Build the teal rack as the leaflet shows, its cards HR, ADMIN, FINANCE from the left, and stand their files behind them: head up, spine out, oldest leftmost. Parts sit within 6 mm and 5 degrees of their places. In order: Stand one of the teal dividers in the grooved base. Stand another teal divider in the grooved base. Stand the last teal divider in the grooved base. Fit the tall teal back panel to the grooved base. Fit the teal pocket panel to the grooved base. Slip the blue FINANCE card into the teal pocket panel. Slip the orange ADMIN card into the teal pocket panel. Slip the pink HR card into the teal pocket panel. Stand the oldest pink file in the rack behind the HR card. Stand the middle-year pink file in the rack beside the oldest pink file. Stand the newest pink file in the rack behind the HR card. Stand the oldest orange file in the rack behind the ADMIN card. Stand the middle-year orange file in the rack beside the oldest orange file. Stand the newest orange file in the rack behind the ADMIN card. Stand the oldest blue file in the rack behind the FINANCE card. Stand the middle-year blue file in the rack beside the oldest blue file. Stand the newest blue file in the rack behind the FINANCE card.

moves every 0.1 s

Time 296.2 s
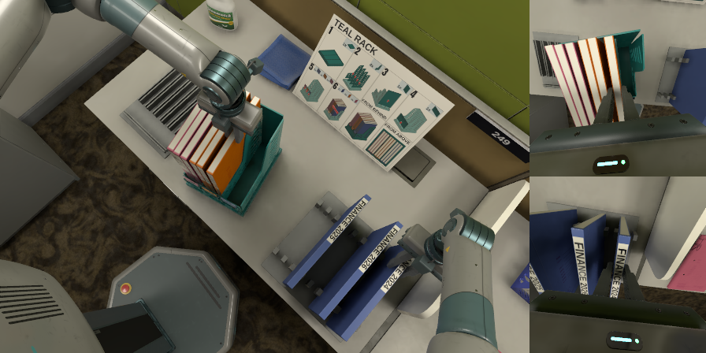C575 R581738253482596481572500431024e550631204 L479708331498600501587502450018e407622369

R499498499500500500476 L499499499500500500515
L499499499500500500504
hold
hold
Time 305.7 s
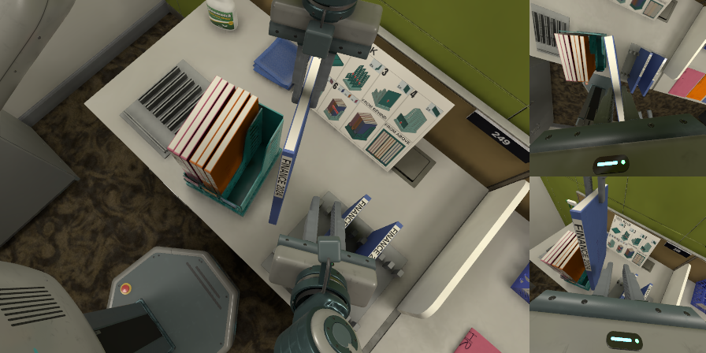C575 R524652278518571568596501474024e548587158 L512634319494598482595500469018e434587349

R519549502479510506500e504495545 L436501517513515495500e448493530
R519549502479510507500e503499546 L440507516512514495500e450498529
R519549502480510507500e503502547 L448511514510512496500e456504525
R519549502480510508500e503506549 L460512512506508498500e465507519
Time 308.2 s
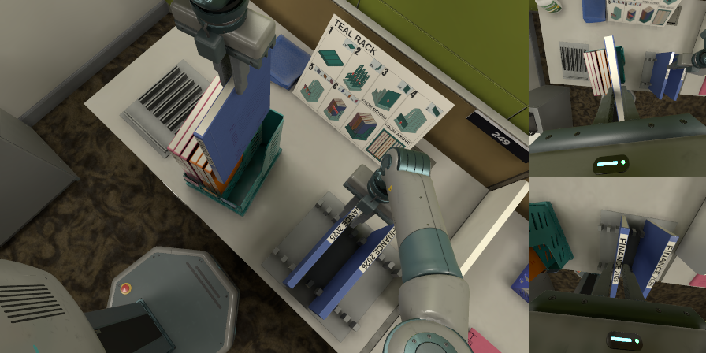C575 R550724283482596481573500431024e545622220 L485640327500600501587500450018e409586363

L501497497
hold
hold
hold
hold
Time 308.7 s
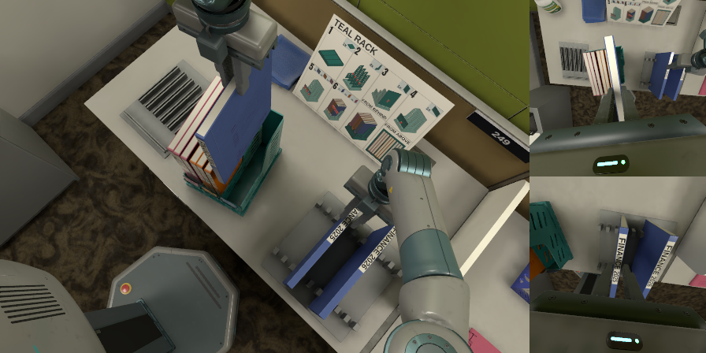C575 R550725282482596481573500431024e545622219 L486640327500600501587500450018e409586363

R499505498 L498506499
R499512498 L498516499
R499524498 L497534500499500501500
R499532499 L498548501
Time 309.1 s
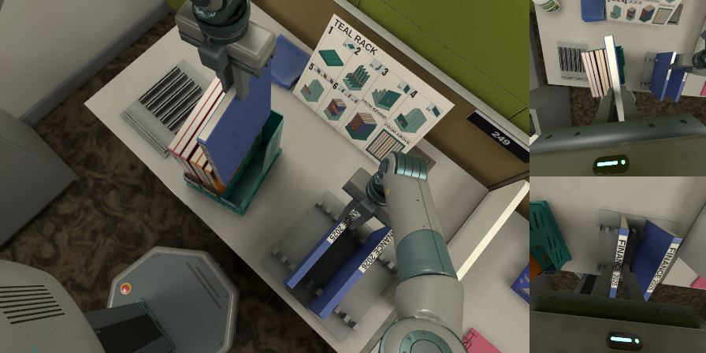C575 R550728282482596481573500432024e545625220 L485645327501600501587500450018e409589364

R499531499 L497560502500500502500e503534508
R498524499 L497566502e503535507
R499513499 L496568501e503535506
L496568500500500502500
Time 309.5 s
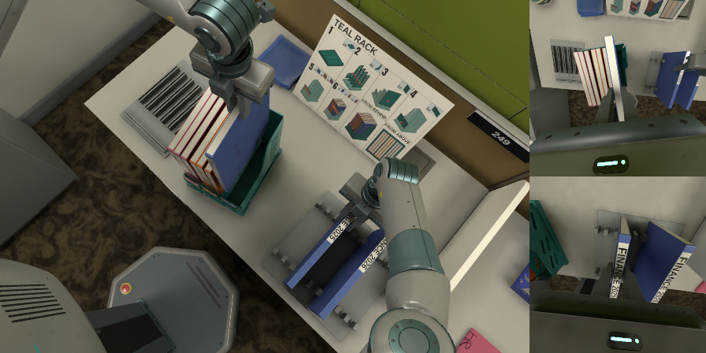C575 R550738282482596481573500431024e544631222 L485670328500600501587501450018e409600367

L497568499
L499567499501500503500
L501562498
L501556498
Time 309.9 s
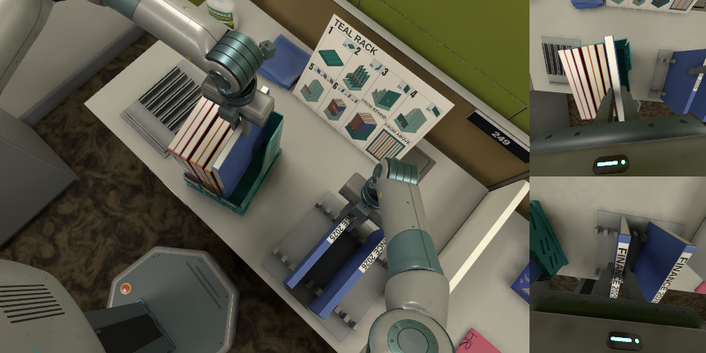C575 R550738282482596481573500431024e544632222 L485693328497600502587503450018e412613367

L500547498
L498539498e505521498
L496528499
L495519500500500500500
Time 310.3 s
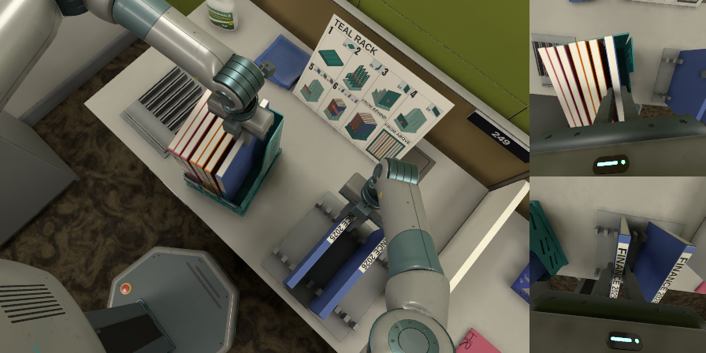C575 R550738282482596481573500431024e544631222 L485705328497600502587503450018e413621367

L497509500
R499499499
hold
hold
hold
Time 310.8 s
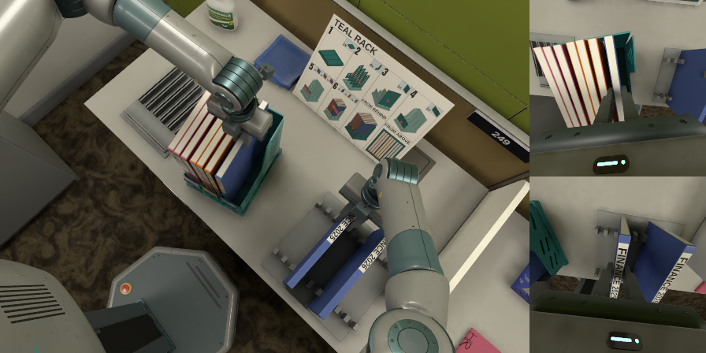C575 R550738282482596481573500431024e543632222 L484708329498600501587503450018e412623367

R499499499500500500476 L498500499500500500514
L498500499500500500504
hold
hold
